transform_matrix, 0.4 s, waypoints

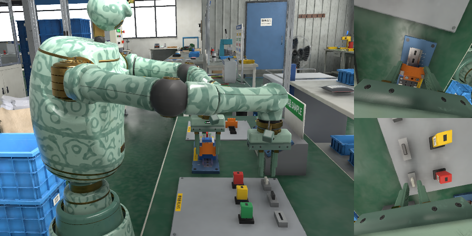R 636 -248 48, 0 0 -100, -100 1 0, 21. L 472 -82 49, 0 1 -100, -100 1 0, 55. Base. Camera 445 -1066 427, -7 96 -26, 100 7 -3
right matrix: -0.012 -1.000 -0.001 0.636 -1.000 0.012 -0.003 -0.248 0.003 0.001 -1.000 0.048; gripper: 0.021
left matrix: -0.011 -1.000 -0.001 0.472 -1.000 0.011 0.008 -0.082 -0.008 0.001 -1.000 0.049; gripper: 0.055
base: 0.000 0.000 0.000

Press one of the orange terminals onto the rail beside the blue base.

left matrix: -0.012 -1.000 0.002 0.472 -1.000 0.012 0.006 -0.081 -0.006 -0.002 -1.000 0.025; gripper: 0.045
